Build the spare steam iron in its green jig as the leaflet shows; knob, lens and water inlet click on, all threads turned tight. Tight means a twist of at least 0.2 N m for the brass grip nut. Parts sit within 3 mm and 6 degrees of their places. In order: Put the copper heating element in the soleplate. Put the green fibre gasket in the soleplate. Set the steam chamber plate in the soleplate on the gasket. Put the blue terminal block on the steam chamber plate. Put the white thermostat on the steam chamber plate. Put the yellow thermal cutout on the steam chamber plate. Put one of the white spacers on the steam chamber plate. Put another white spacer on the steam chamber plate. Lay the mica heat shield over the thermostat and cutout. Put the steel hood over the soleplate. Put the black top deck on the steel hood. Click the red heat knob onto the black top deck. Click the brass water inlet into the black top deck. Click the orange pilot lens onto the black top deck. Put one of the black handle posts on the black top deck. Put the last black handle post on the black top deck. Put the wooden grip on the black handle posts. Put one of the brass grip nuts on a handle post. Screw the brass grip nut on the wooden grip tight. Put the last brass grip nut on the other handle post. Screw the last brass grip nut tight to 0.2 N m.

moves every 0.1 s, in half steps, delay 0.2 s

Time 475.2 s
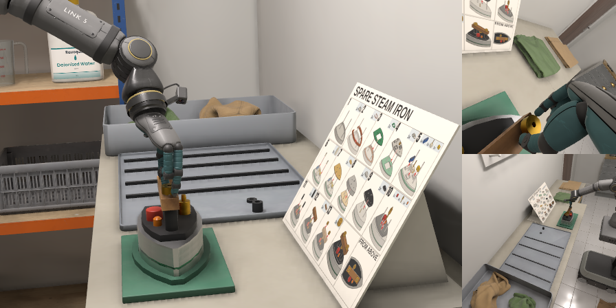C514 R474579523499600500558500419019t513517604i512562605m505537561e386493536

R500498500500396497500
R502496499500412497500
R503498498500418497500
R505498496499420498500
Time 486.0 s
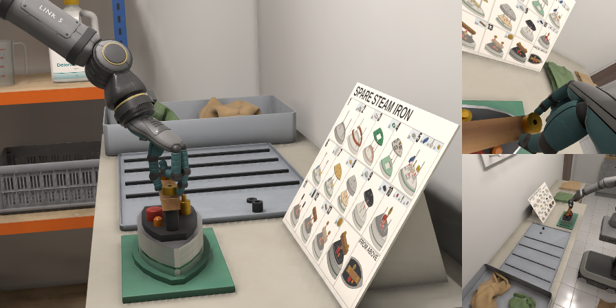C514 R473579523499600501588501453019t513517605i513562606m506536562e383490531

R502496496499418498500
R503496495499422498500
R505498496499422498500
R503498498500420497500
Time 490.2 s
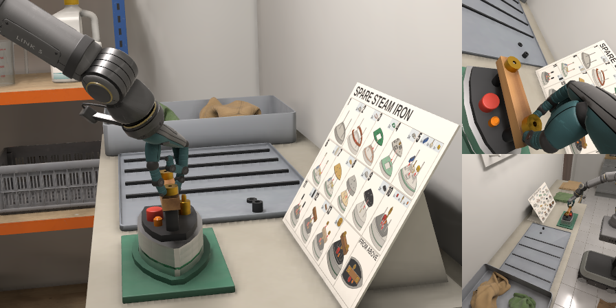C514 R474579523500600500579500561010t511523604i513554605m506536554e386492506

R500500500500548500500
R498500501500546500500
R498498501500544500500
R500500503500544500500
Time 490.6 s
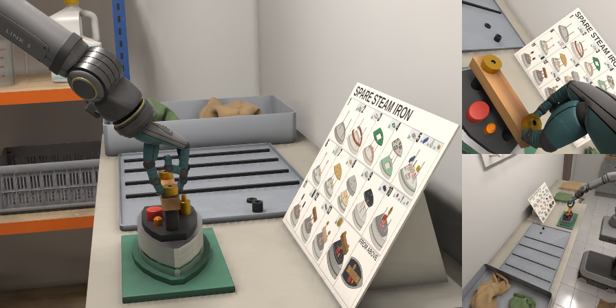C514 R474579523500600500594500533010t513524604i513555605m506537553e384490512

R500500503500544500500
R500500503498546501500
R500500503498548501500
R500500503498554501500
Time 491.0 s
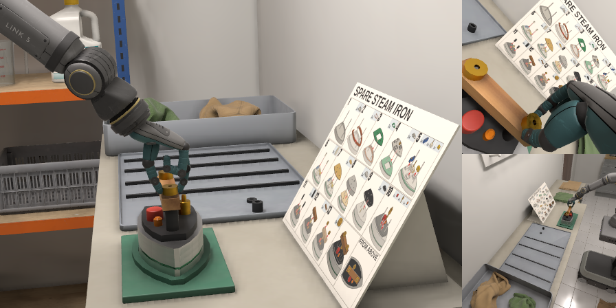C514 R474579523500600501600500509010t513524604i513555605m506537553e382489518

R500500503498560501500
R500500503498570501500
R500498503497580500500
R501498502496594501500
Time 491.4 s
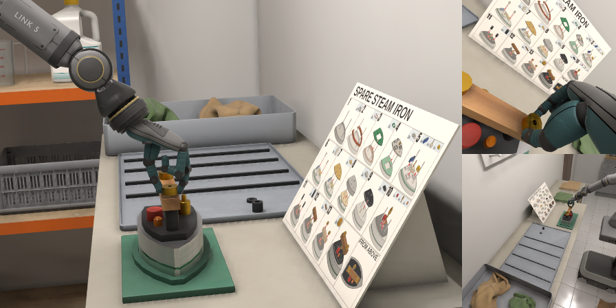C514 R473579523500600501599501483009t513524604i513556605m506537553e382489524

R501498502494608499500t502511497m500501500
R501498502496622501500
R501498502496634501500
R501498502496642501500
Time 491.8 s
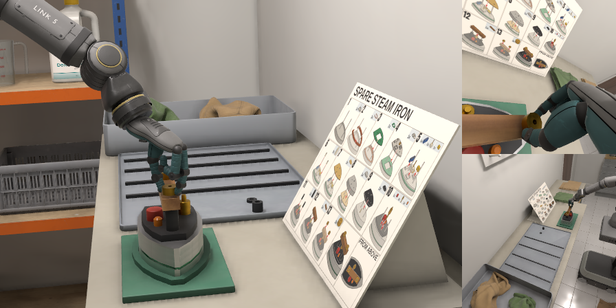C514 R473579523500600502575501433010t513525604i513556605m506538553e386493537

R501498502497644500500
R500500503498644501500
R500500503498644501500
R501500502500644503500
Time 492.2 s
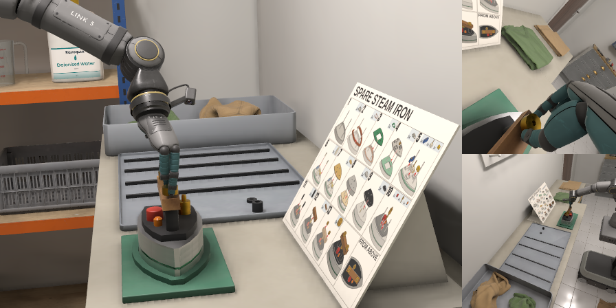C514 R473579523500600501517501401010t513523605i513555605m506538553e394501545

R501500502501642502500
R501500502501630502500
R501500502501614502500
R500500500501588502500
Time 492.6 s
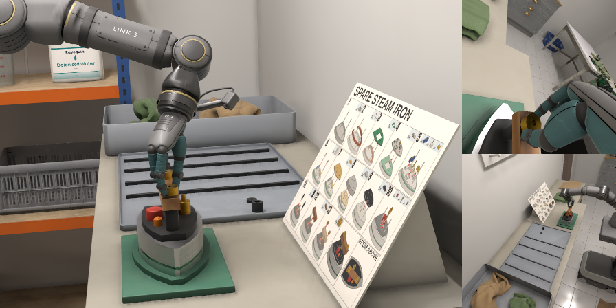C514 R474579523501600500435501424010t513523604i513555605m506538553e413519544

R500498500501564502500
R500498500500538500500
hold
hold
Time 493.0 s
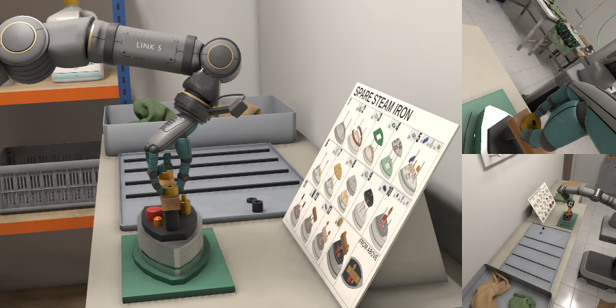C514 R473579523500600500408500461010t513523604i513555605m506538553e418526538

hold
hold
R500498500500494500500t500510497i501489497
R500498500500488500500t500503499i500496499
R500498500500476500500t500499500i500501500
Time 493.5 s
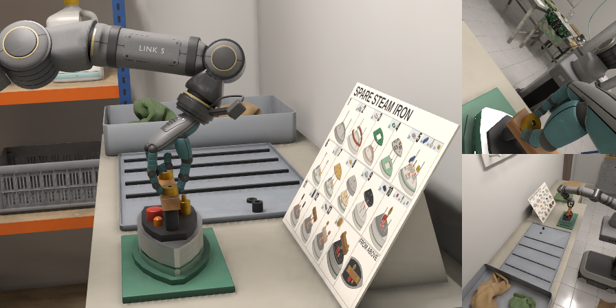C514 R473579523500600500405500468010t514523605i513555605m506538553e419527537

R500498500500462500500t500499500
R500498500500442500500t500498500i501501500
R502498499500422500500t500498500i501502500
R500498497500398500500t500495500i500504500m500499501
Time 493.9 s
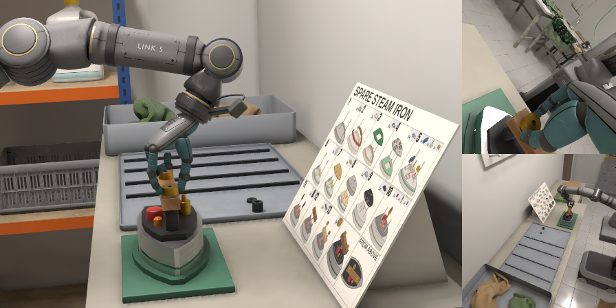C514 R474579523500600500410500455013t514522605i513557605m506538553e417524540

R500498497498378501500i500505500m500499504
R499498498498364501500m500500505e410404528
R497498500498358501500t500499500i500501500m499500505
R497500500500356500500t499500500m499500505
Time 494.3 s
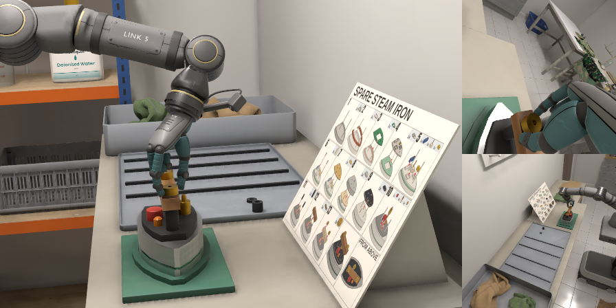C514 R474579523501600501439501421018t513518605i513561606m506537554e410517546

R498500501500356500500m500499504
R498500501500356500500m500499503
R500500503500356500500
R498502501500356500500m500500501
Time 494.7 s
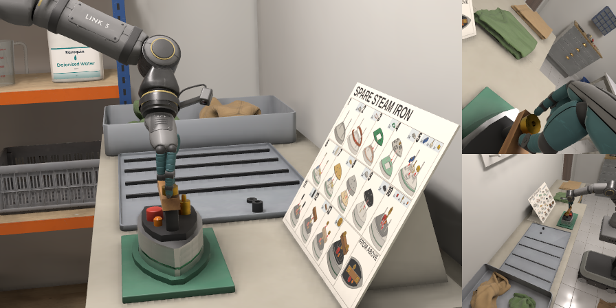C514 R474579523500600500512500401020t513517605i513562606m505537561e396501545

R500502503502360499500
R500500500502376499500
R502498499500396497500
R503496498500412497500
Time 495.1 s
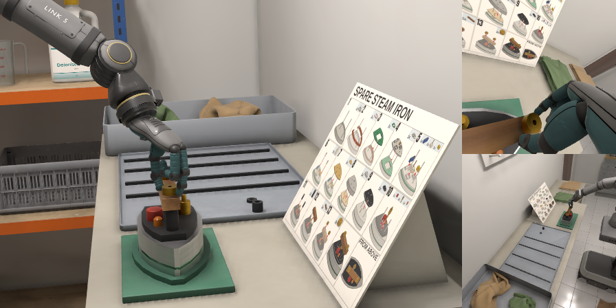C514 R473580523499600500584501446020t513517605i513562606m505536562e383490531

R503496498500420497500
R502496496499422498500
R503498498499422498500
R503498498500422497500
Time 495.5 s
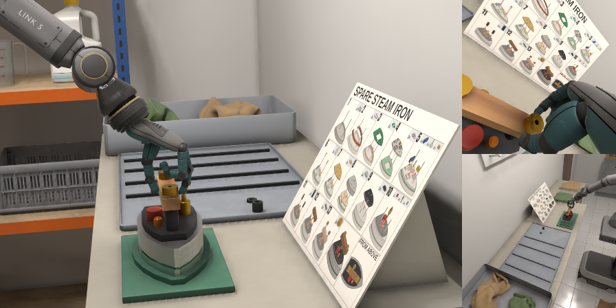C514 R473580524499600500599501487020t513517605i513562606m505536562e382489524

R504498499502410499500
R504496499502390499500
R504494502503370500500
R503494500503360498500
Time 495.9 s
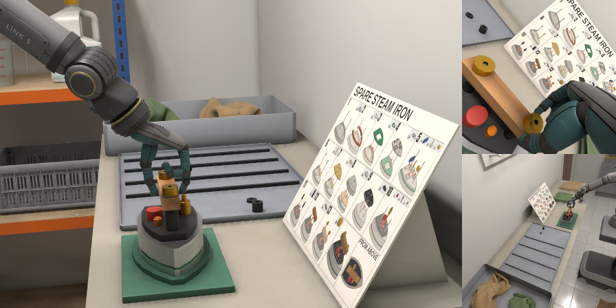C514 R473580523499600499593501536020t513517605i513562606m505536562e385491510

R502496499504356499500
R500500497502356499500
R500502497500356500500
R500502497500356500500
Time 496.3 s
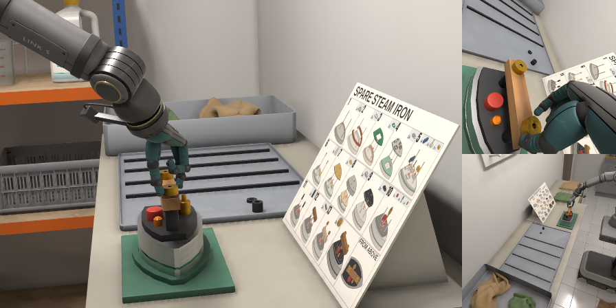C514 R474579524500600500544500590020t513517605i513562606m505536562e396500498

R500502497501366502500
R499502496500380503500
R498500497498404501500
R499500498498428501500
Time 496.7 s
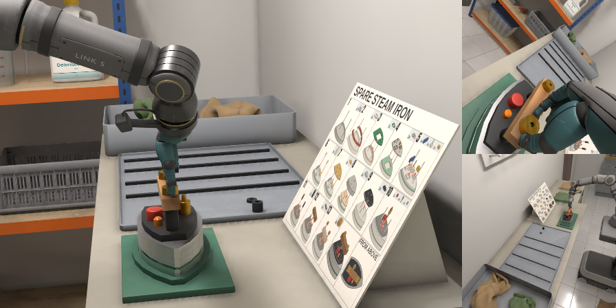C514 R474579524501600500469500595020t513517605i513562606m505536562e410515497

R500498500500452500500
R500500500
hold
hold
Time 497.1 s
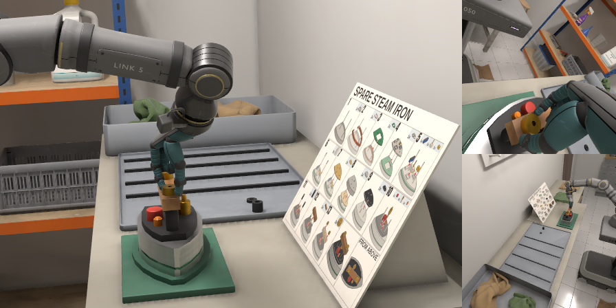C514 R474579523500600500436500577020t513517605i513562606m505536562e416521500

hold
Rt500501500i500499500
Rt500505500i500494500
hold
Rt500505500i500494500
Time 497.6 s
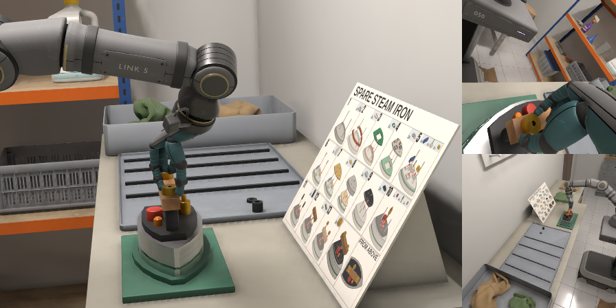C514 R474579523500600500433500574017t513518605i513560606m505536562e416522501

Rt500499500i500494500
R500500500498504501500t500502499i500497499
R500500500498510501500t501508498i501492497m500500499
R500500500500522500500t501514497i501488496m500500497
R499498498500534500500t502514496i502487496
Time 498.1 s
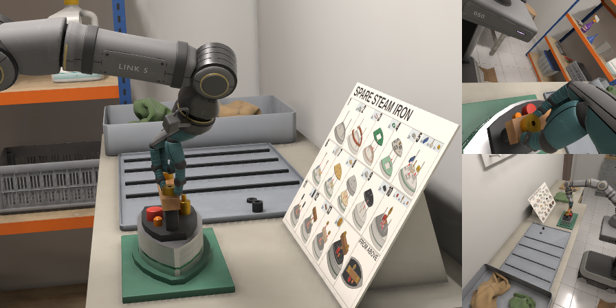C514 R474579523500600500433500574013t513520604i513556606m505536562e416522501

R499498498500554500500t502511497i502489497m500500497
R499498498500572500500t502510498i501491498m500500497
R499498498500600500500t503511497i501490497
R499498498500622500500t503513497i501489497m500500497
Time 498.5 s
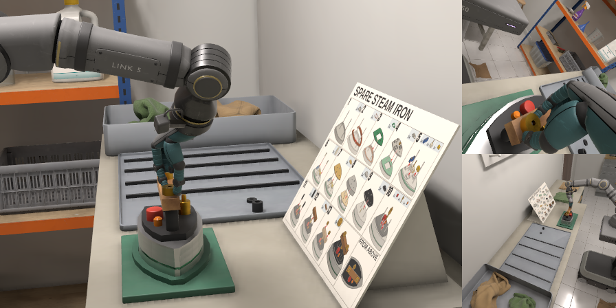C514 R474579524500600500449500586011t511522604i513554605m505537559e412517498

R499498498500638500500i502488497
R496498498502644499500m500500497
R496500498502638499500t504514496
R496500498502628499500
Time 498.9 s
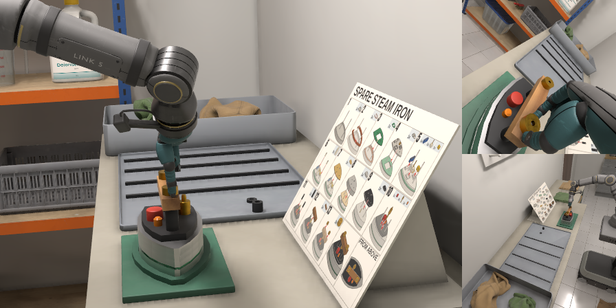C514 R474579523500600499510501599011t511522604i513554605m506537556e399504496

R496500498500612500500m500501499
R497500500500596500500
R496500501500580500500
R497500502502568499500
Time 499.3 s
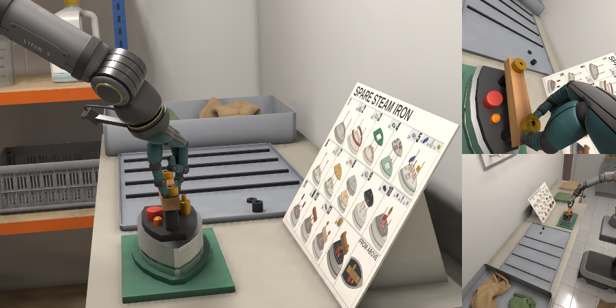C514 R474579523500600500571500571011t511522604i513554606m506537553e388494504

R497500502500558500500
R497500502500550500500
R497500502500546500500
R497500502500546500500
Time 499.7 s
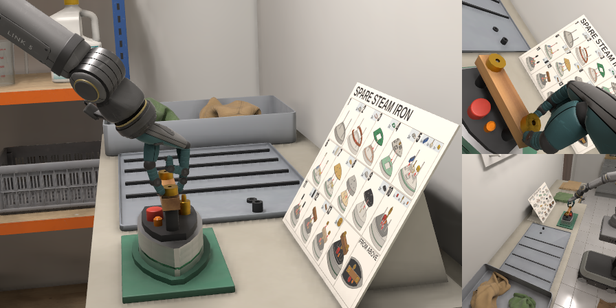C514 R474579523500600500590500543011t511523604i513555606m506538553e385491509

R498500504500546500500
R498500504500546500500t505512497i502487495m500500499
R498500504500548500500
R498500504501550502500
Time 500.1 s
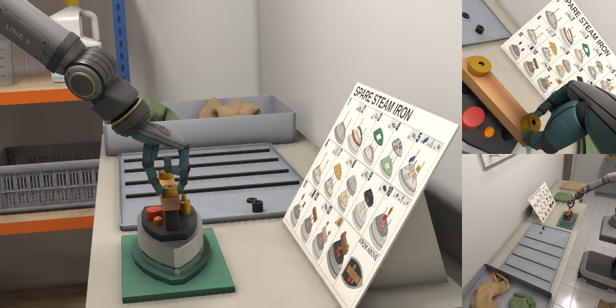C514 R474579523500600500599500516011t511523604i513555606m506538553e383489517

R498500504500556500500
R498500504500562500500
R501500504500572500500
R501498504500582500500
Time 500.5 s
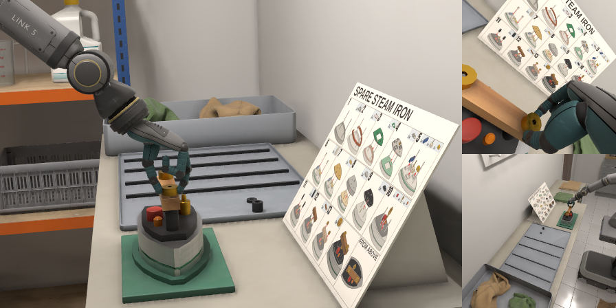C514 R473580523500600500599500488010t511524604i513556605m506538552e382489524

R502498503497596500500
R502498503497608500500
R502498503496624498500
R502498503497634500500
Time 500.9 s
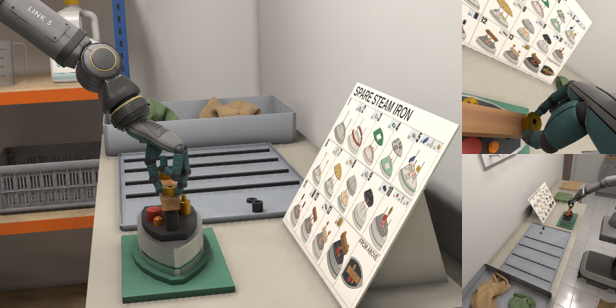C514 R473580523499600501584501446010t512524604i513556605m506538552e384491535

R502498503497642500500
R502498503499646498500
R502498503499646498500
R502500503500646500500
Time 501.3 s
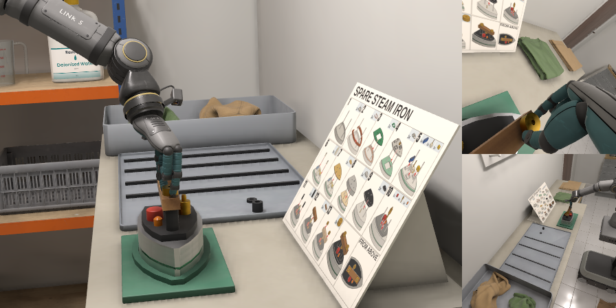C514 R473579523500600500537501407011t512523604i513555605m506538552e391498544

R502500503500646500500
R503500500501644502500
R503500500501632502500
R503500500500614503500
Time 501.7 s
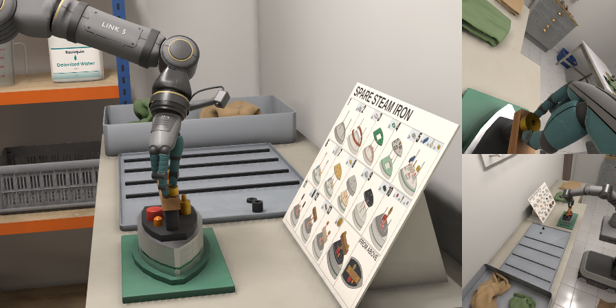C514 R473579523501600500460501408011t512523604i513555605m506538552e405512548

R502498499500588503500
R502498499500566503500
R500498497501540502500
hold
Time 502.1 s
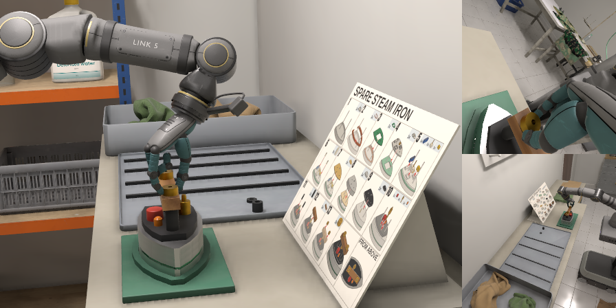C514 R473579524501600500412500452010t512523604i513555605m506538552e417525541

hold
hold
hold
R500498497500496500500t504509498i501491498
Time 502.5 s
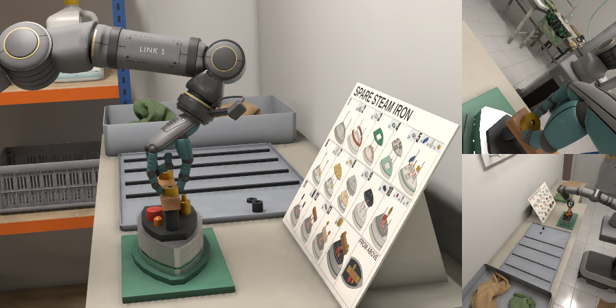C514 R473579524500600500405500468010t512523604i513555605m506538552e420527537

R500498497500488500500t501503499i500497499
R500498497500476500500t500499500i500501500
R500496497500462500500t500499500
R500498497500442500500t500498500i501501500
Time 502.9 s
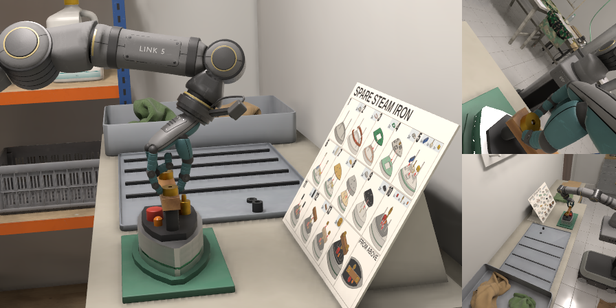C514 R473579524500600500407500463012t512522604i512556605m506538552e419527538

R500498500500422500500t500498500i500502500
R500498500500398500500t500497500i500502500
R500498500499378498500m500500501
R499498498499364498500t500498500i500502500m500499505
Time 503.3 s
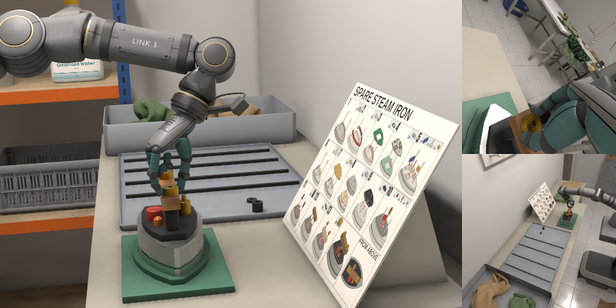C514 R474579523500600500427500432016t512520604i513559605m506538552e414520544

R499498498497358500500m500498506e401400510
R499498498498356501500m500499506
R498500501498356501500t501499500i500501500m500500505
R498500501500356500500
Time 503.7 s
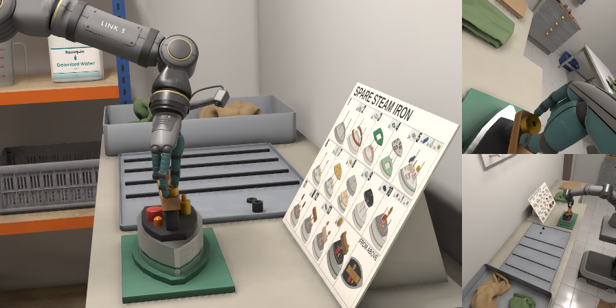C514 R474579523500600500482500402017t512518604i513561605m506536557e403509548

R498500501500356500500m500501502
R500500503500356500500
R500502503500358500500m500500501
R500500503502376499500
